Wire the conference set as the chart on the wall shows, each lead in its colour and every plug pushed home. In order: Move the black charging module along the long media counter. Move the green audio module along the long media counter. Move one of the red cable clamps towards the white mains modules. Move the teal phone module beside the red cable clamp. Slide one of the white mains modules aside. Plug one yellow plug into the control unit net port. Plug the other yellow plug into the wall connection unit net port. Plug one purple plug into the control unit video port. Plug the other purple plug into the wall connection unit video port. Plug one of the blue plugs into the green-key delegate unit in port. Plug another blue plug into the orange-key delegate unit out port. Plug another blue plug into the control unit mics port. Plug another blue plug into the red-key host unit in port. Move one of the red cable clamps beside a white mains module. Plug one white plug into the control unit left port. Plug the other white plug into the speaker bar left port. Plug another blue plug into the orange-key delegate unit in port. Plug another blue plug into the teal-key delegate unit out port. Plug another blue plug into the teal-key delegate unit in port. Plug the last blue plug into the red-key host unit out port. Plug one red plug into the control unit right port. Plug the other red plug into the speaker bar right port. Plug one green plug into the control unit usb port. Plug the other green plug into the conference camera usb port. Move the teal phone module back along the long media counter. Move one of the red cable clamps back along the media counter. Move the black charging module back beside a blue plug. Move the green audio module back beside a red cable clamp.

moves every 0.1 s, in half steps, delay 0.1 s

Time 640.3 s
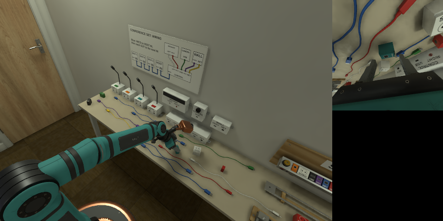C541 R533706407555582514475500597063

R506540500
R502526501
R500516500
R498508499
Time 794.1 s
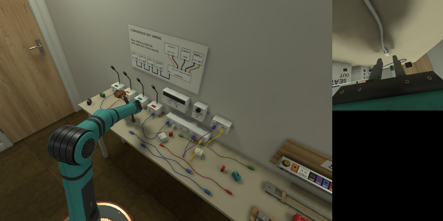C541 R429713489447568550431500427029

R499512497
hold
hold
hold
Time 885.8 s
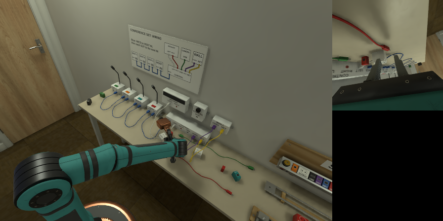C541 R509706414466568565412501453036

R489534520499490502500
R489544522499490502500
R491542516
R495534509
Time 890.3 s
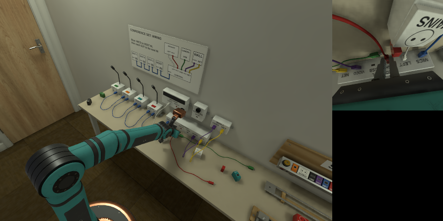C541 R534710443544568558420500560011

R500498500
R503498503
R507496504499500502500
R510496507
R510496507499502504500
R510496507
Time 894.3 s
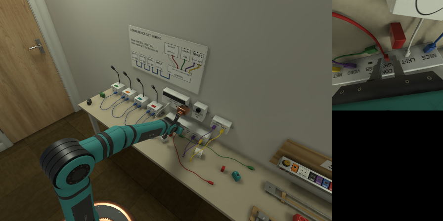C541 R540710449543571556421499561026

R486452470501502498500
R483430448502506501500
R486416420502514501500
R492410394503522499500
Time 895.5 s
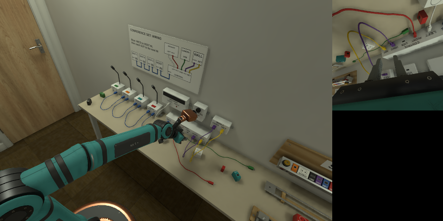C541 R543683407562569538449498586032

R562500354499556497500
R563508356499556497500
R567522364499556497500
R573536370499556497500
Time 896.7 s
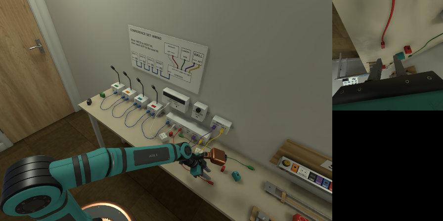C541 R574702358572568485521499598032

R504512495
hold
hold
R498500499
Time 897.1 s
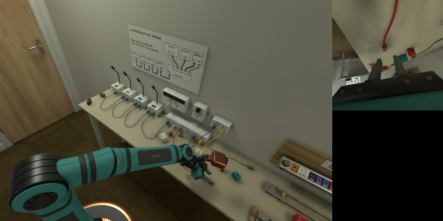C541 R575706357571568483524499597032

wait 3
R501498498
R504506495500506500500
R509516492498512499500
R514532490498518499500
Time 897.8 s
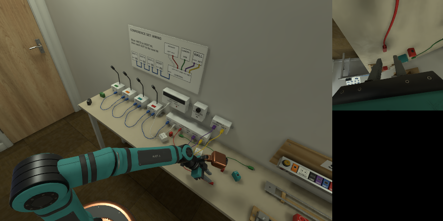C541 R575706357571568483524499597032

R518542489498520499500
R514542490
R509536492500510500500
R503524497
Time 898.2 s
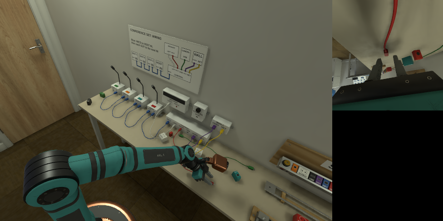C541 R578712356569568476533500594032

R501514498
hold
R498502499
hold
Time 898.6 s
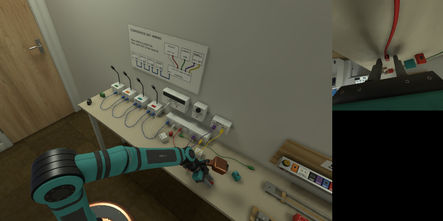C541 R578715355569568474535500594032

R498498499500500500468
R498498499
hold
hold
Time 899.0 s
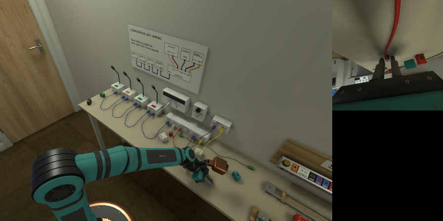C541 R578716355569568474535500594011

R498496499
R498480499
R495462503500498500500
R486432510500494500500
R472412520500490500500
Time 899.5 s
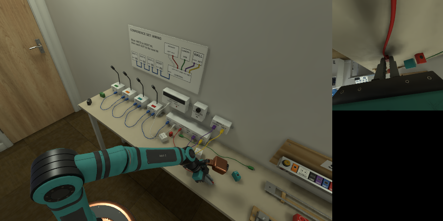C541 R578714355569568474535500594011

R452398537500480500500
R432394554501472498500
R420396566501464498500
R411398572500462500500
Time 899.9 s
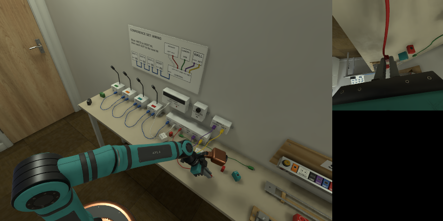C541 R573700360570568480527500596011

R408400575500460500500
R406400577502460501500
R406400577502460501500
R406400577502460501500
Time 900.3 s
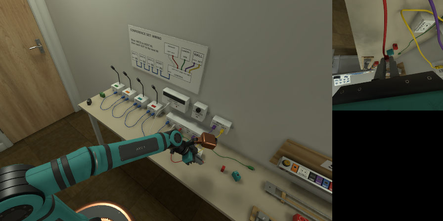C541 R559685371573568494507501600011

R407402579502458501500
R408406584502458501500
R409416594502456501500
R412432608500454500500
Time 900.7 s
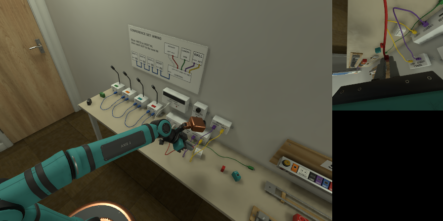C541 R545671383573568510486501599011

R421452626500454500500
R430476637499454502500
R442498645501454503500
R451514650501454503500
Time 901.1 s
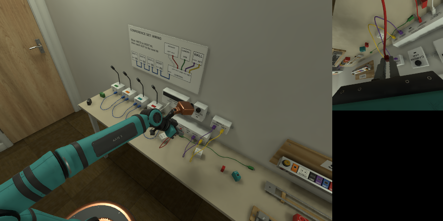C541 R533662400569568526464501593011

R458522650502456501500
R461528653502456501500
R462530652502458501500
R462532652502458501500
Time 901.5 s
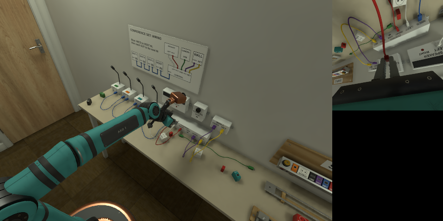C541 R526664423561568541444501583011

R464532650502458501500
R468534645502460501500
R483538629502468501500
R499540607502478501500
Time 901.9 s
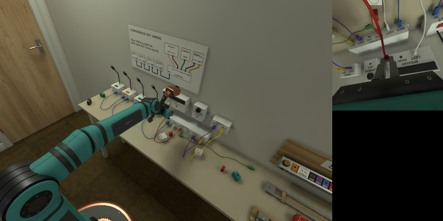C541 R521669445551568553427501569011

R511534577502486501500
R516526549
R512516527
R509508511
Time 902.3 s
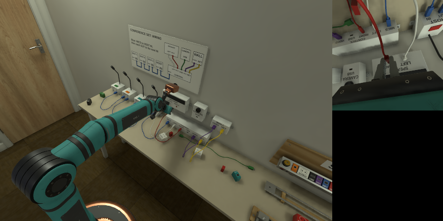C541 R521675460545568558421501561011

R504504506
hold
hold
hold
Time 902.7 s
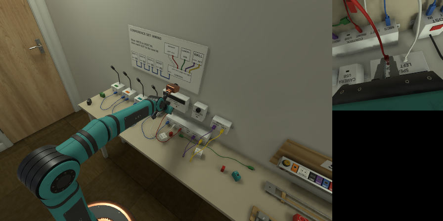C541 R522676462545568558420501560011

hold
hold
hold
R501496496
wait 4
R502498501
R506496502
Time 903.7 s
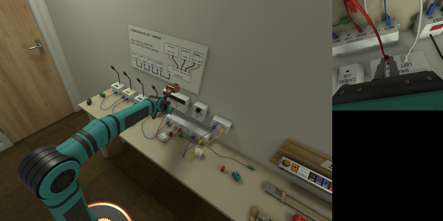C541 R522676462545568558420500560011

R509496505
R511496506
R510496507
R510496507
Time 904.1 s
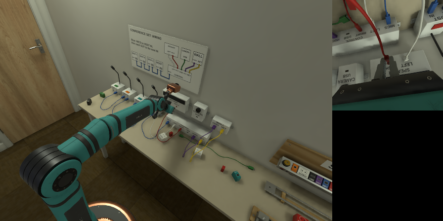C541 R524676463545568558420500560011

R510496507
R513496506
R513494506
R513494506
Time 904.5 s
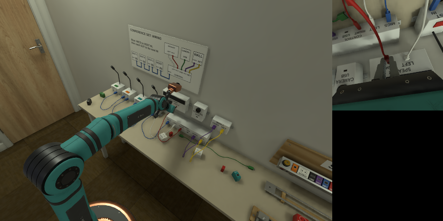C541 R525676464545568558420500560011

R510494507
R510494507
R510496509
R510496509
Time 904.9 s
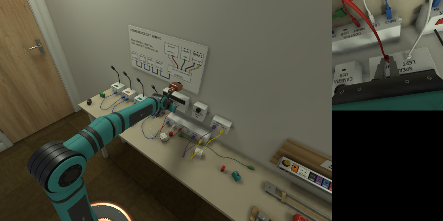C541 R527675466545568558420501560011

R509498511
R507498511
R507498511
R510496509
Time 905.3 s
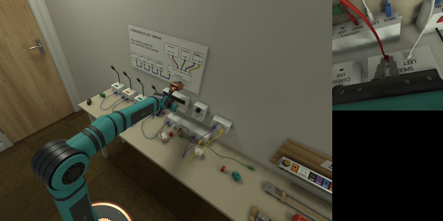C541 R528676467544568558420500560011

R511496512
R513496513
R511496512
R512496514
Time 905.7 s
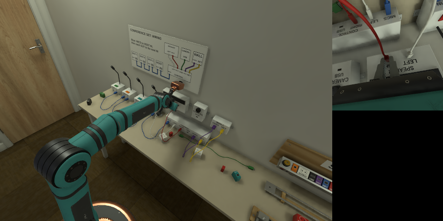C541 R529676468544569558420500560011

R512498514
hold
R499498497500500500500
R501498498503500499500
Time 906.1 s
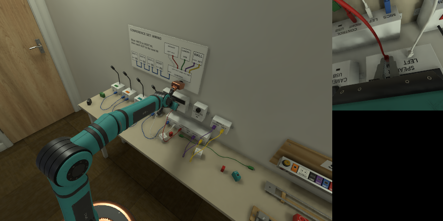C541 R530676469544569557420500560011

hold
hold
R501496498
hold
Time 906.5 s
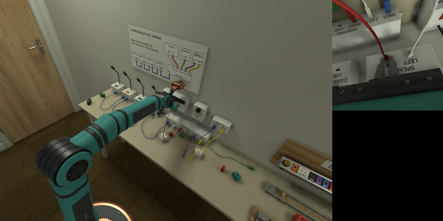C541 R530676469544569558420500560011

hold
hold
hold
R501496498501500498515
hold
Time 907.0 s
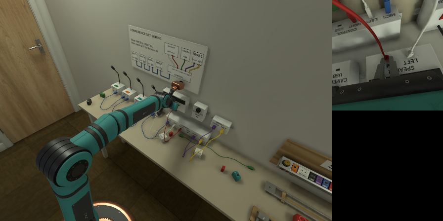C541 R530676469544569558420500560011

hold
hold
R497496495
R492486487
R486472472
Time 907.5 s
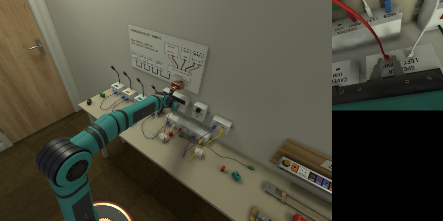C541 R530675469544568558420501560026

R482450446502504501500
R486434420503506499500
R502424396503512499500
R520422378501516498500
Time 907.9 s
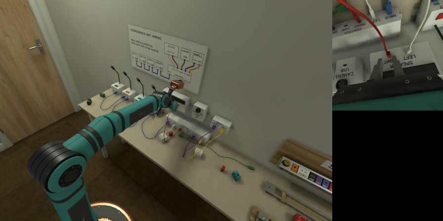C541 R528670464545568558421500561026

R537424367500520500500
R544426363500522500516
R552432359500524500500
R560440360501524498500
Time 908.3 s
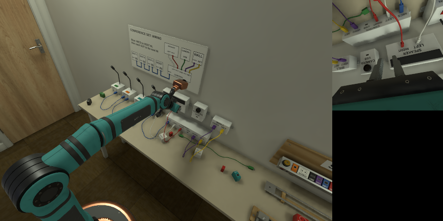C541 R532659445550567554427500568036

R576456363501526498500
R589470367501528498500
R605490378501530498500
R615506386501530498500
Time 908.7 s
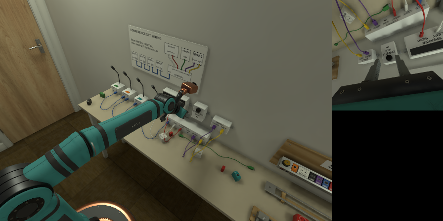C541 R543651424557567548436500577042

R622520395501530498500
R627530398501530498500
R629534401501530498500
R630536403499530497500
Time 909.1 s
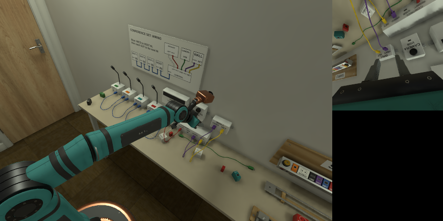C541 R560653408564566539448499585042

R631536406499530497500
R631538408499530497500
R631546414501528498500
R632554423501528498500
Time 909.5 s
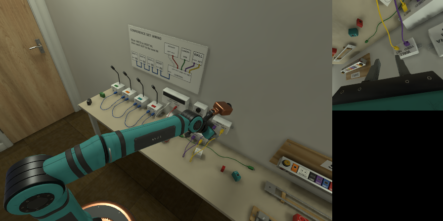C541 R580659394569566529462499592042

R632564436501526498500
R632574448499526497500
R629586464499524497500
R627594478499522497500
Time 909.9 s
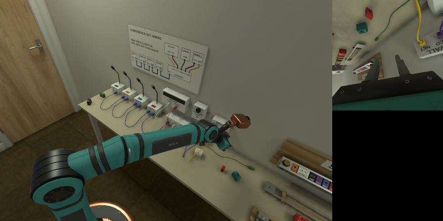C541 R600668383573565520475499597042

R624598488499520497500
R622602493499518497500
R619602496501518498500
R616600498501518498500
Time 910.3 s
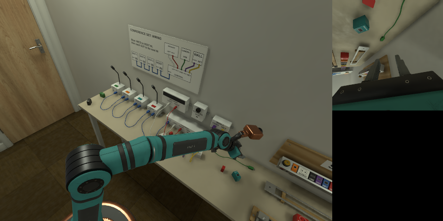C541 R619682380575565511486499599042

R606596497501516498500
R591586498501514498500
R564566498499510497500
R538546500
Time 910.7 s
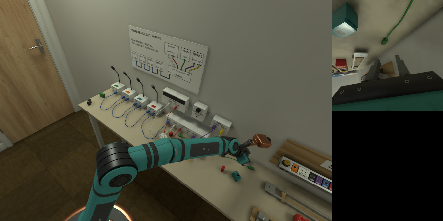C541 R636698380576565505494499600042

R517528499
R506516500
R502508501
R500502500
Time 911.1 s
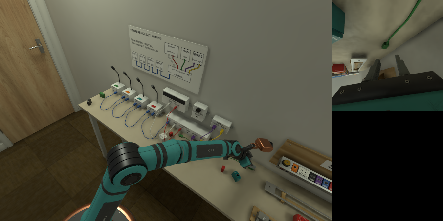C541 R642705380576564503497500600042

hold
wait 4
R496496501
R495496503
hold
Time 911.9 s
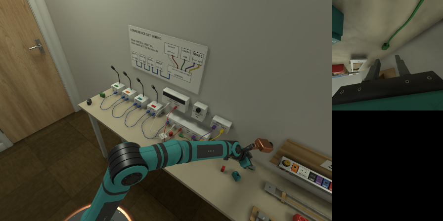C541 R642705380576564503497500600042

hold
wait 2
R504508499500502500500
R511522497500504500500
R518540497500506500500
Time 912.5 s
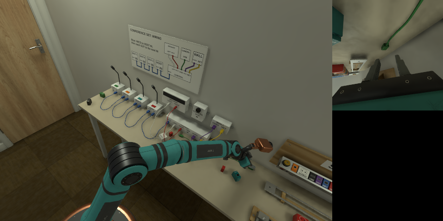C541 R642705380576564503497500600042

R520550498500508500500
R515546499
R508536501
R502522501
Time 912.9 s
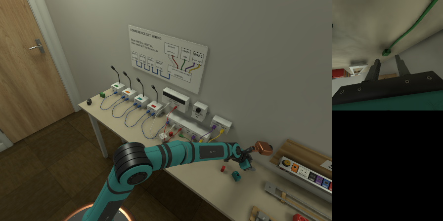C541 R645712380576565500500500600042

R498512499
R498506499
hold
hold
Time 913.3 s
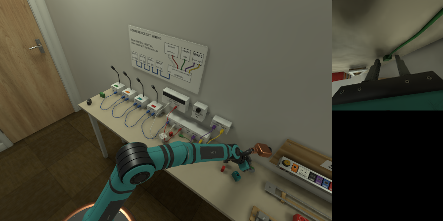C541 R645715380576565499501500600042

R497498501500500500460
R497496501500500500460
R497496501500500500460
hold
R498496499500500500464
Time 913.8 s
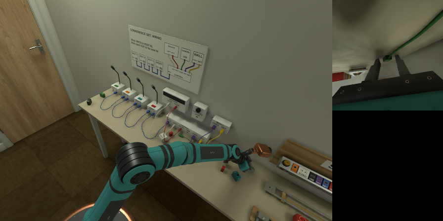C541 R645716380576565499501500600036

hold
hold
hold
R498480499
R498460499
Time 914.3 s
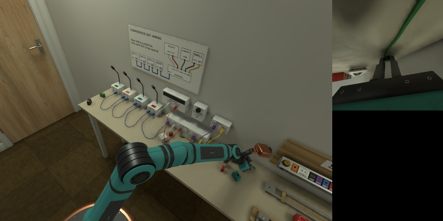C541 R645716380576565499501500600016

R498432499
R497408497
R498382493500506500500
R498362487500512500500
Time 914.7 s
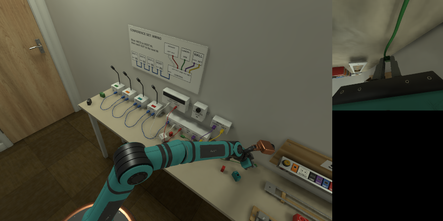C541 R645706379576565499501500600016

R498348480500520500500
R498344474498524499500
R497342472498526499500
R497340470498526499500
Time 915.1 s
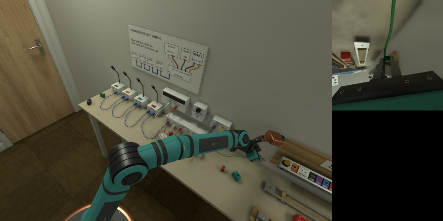C541 R646685377576565492511500599016

R497338472500526500500
R496338473500524500500
R495338477500522500500
R494338481500518500500
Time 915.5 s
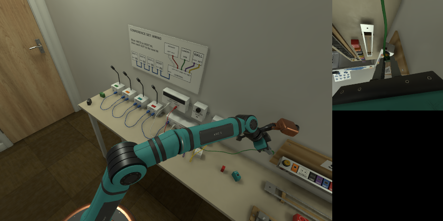C541 R645661372574565482524500597016

R494338486499516497500
R493338489499512497500
R494338494
R491338495
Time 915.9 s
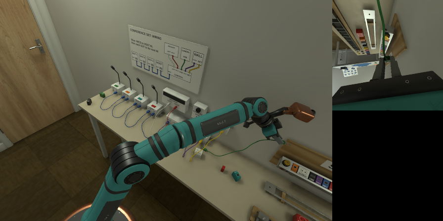C541 R645637370572565476531500595016

R492338498500502500500
R490336499
R489338501500500500500
R485340499500496500500
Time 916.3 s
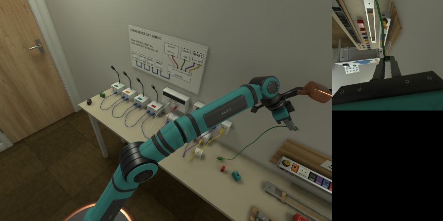C541 R644612370572565476532500595016

R476346496499484497500
R465358493499472497500
R451382488499460497500
R445410487501452498500
